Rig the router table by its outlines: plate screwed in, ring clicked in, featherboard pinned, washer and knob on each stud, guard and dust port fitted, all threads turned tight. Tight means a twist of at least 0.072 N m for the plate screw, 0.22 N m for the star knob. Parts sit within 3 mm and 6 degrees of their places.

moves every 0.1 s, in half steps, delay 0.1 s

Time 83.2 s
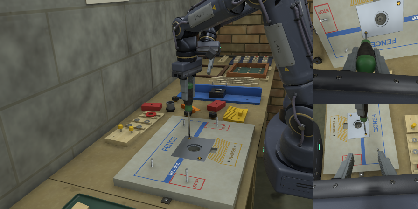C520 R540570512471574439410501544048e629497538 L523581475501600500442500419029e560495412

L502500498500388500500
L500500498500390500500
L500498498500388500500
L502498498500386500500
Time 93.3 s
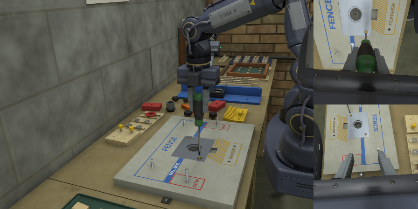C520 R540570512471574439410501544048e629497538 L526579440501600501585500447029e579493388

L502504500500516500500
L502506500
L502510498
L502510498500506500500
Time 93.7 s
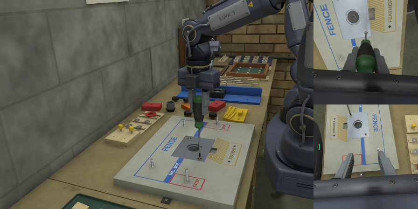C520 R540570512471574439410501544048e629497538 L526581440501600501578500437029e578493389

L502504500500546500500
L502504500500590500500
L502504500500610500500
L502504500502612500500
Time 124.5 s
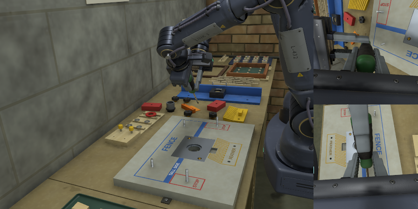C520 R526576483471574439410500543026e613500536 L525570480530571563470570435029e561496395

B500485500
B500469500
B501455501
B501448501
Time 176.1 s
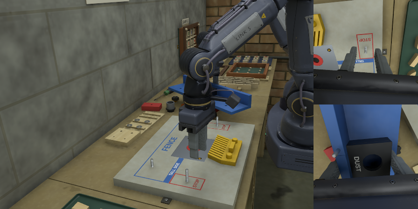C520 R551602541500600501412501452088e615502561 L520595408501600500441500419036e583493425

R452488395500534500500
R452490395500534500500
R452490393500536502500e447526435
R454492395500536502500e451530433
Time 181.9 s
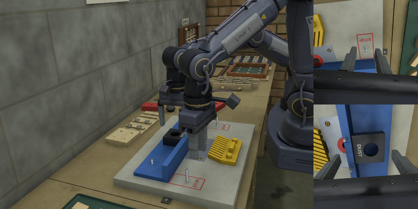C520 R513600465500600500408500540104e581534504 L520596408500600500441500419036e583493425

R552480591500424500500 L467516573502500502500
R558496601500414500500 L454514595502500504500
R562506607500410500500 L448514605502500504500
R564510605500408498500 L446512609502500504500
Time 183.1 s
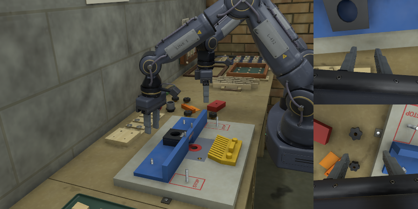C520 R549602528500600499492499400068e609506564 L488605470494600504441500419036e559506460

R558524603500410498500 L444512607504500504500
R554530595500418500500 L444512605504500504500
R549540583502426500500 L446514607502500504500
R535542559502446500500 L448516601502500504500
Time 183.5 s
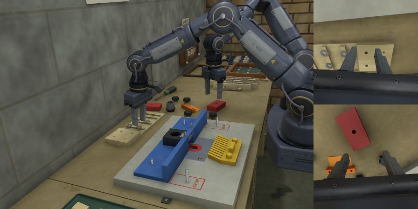C520 R562608550500600499555500416068e623507577 L476608495492599506441500419036e551519472

R517538528500474500500 L452520593504500504500
R506526508500492500500 L463522569504500504500
R502510500 L477526538
L490518514
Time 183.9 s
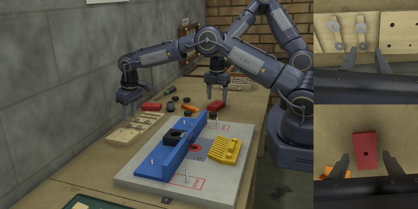C520 R566616559500600499575500433068e625510581 L466613515490599507441500419036e543537481

hold
L502500500
hold
hold
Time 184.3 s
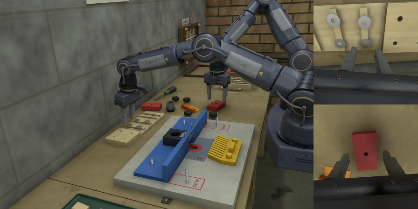C520 R567616558500600500575500433068e625509581 L465616517489599508441500419036e542540482

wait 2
R500500496 L500498496
L500498494
hold
R500498498
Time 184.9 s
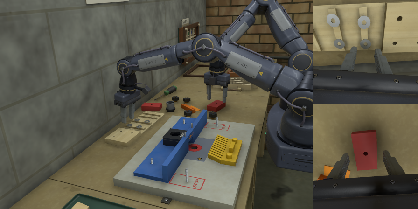C520 R566616558500600500574500433068e624510581 L465616517489599508441500419036e542540482

hold
R502500498 L502500500
R502508498 L504510500
R502516498502498500500 L504520500500500502500
R502520498 L504524500
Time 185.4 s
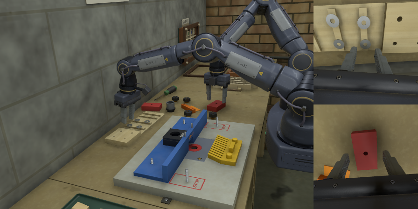C520 R566617558500600500574500433068e624510581 L465617517489599508441500419036e542541482

R502524498 L504522500500500500464
R500522498 L502512500
R500516500500500500500 L502502498
R502510500
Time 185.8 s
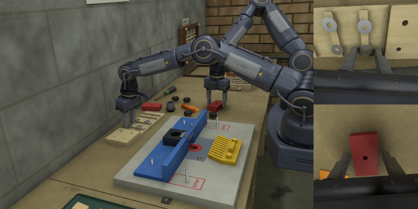C520 R566622558500600500575500434068e620512582 L465622517489599508441500419036e541542483

hold
hold
R500498498500500500460
R500498498500500500460
R502498498500500500460
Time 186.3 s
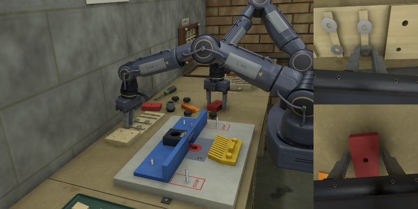C520 R566624558500600500575500434068e619513582 L465621517489599508441500419023e541542483

hold
R502498498500500500460
R500498498500500500490
R500498500500500500490
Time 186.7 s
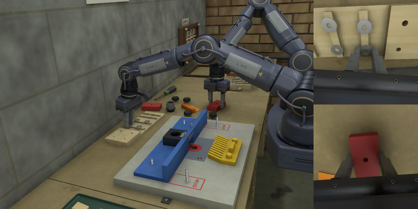C520 R566624558500600500575500434049e619513582 L465621517489599508441500419023e541542483

R502498500500500500490
hold
hold
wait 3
L502482498
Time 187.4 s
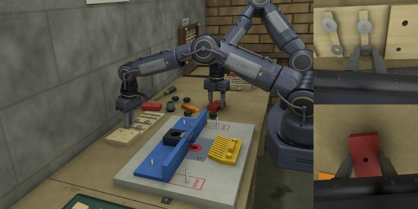C520 R566624558500600500575500434049e620513582 L465621517489599508441500419023e541542483

L504464492
L511452468e514460490
L519452438
L526460410
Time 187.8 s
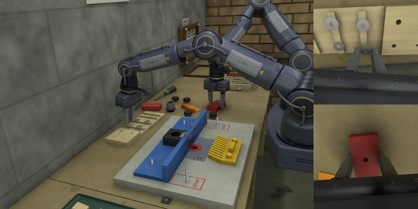C520 R566624558500600500575500434049e620513582 L466616515489599508441500419023e543537482

L532474393
L534482383500498500500
L534486385
L536488381
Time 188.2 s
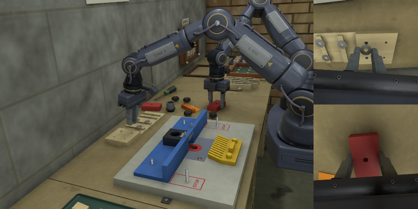C520 R566624558500600500575500434049e620513582 L472609493488599509441500419023e549520471

L536488383498498498500
L534490385e519468448
L534492385e519472446
L536494383500498500500e519474440
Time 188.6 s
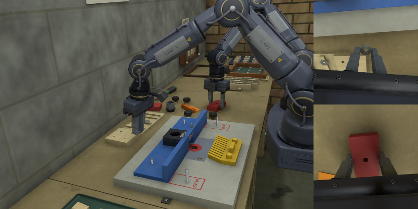C520 R566624558500600500575500434049e620513582 L479607467489599508442500418023e554510457

L534496383e517480442
L532502395
L528508406
L519516438
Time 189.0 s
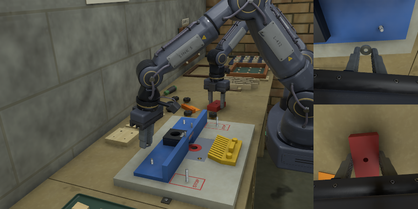C520 R566624558500600500575500434049e620513582 L486607442488599508443500418023e557505444

L511520470
R502500500 L504514492
hold
L502498500
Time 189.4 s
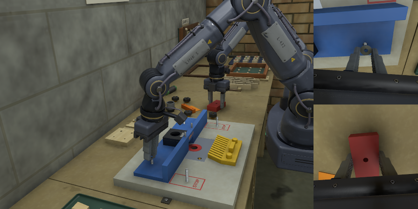C520 R566624558500600500575500434049e620513582 L488610433489599508443500418023e557505440

hold
R502496500
R502482500 L502502502500498500500
R500464496500502500500 L502506502
R498444480500512500500 L504508502
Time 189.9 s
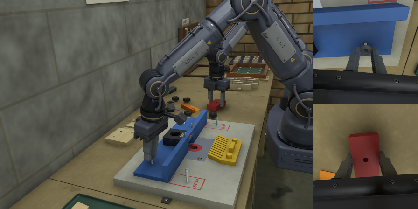C520 R566621558500600500575500434049e621512582 L488611434489599508444500417023e557506440

R493426460500524500500e518472476 L504510500
R487432430500540500500e497476468 L502516498
R482446404500556500500e475480456 L502520500
R480462392500564500500e461486447 L502514498500500500500
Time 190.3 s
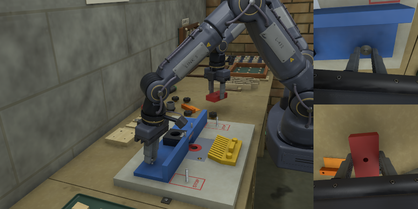C520 R564607546500600500557500418049e623507577 L488614434489599508444500417023e555506440

R480468388500568500500
R480472384500570500500
R478476384498570500500
R478482386498568500500
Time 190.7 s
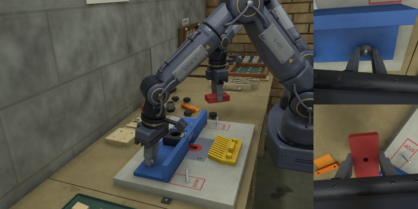C520 R558601521501600501509501400049e614504564 L488615434488599508444500417023e554507440

R480490390500568502500
R484504404500558502500
R489518428498544500500
R493528462498526500500
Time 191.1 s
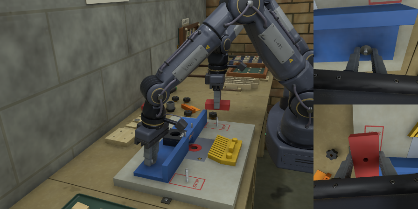C520 R553600499501600500464501407049e604504547 L488615434488599508444500417023e554507440

R498530488
R502518500
hold
hold
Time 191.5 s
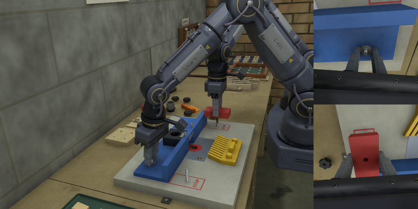C520 R553605495501600500457500410049e600506543 L488615434488599508444500417023e554507440

hold
hold
R504498502
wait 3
L504500500500500500510
L504500500500500500509
hold
hold
L502498500
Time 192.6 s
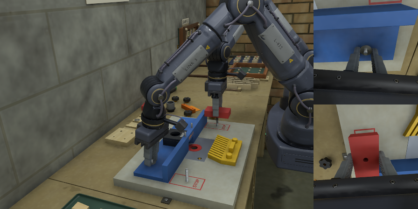C520 R553605496501600500457500410049e600506543 L488615434488599508444500417027e554507440

hold
R502502502e496506506 L502490502
R502506502e494506506 L502476502
R502506502e494504500 L502454504498500500505
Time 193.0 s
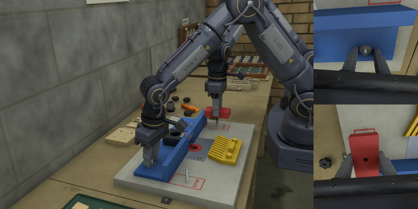C520 R553606496501600500457500410049e600506543 L488615433489599508444500417032e555507440

R502506500e494502498 L500430508
R504508500500502502500e494504498 L494424526498504498500
R504512500 L483428552496510494500
R502510502500500500500 L477444574494512490500
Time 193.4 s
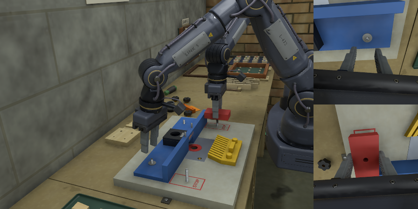C520 R553608496500600500457500410049e599507543 L487602436489599507443500418037e560503441

L470458587492514490500
L472472588492514490500
L477488574492512492500
L485502550494508496500
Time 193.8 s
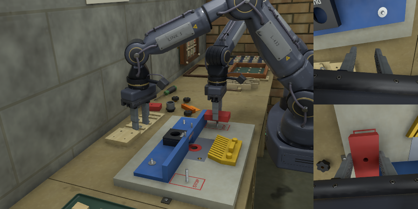C520 R553609496501600500457500410049e598508543 L481593453497600502435500424037e556506450

L496516524498504498500
L500516508
L502508500
hold
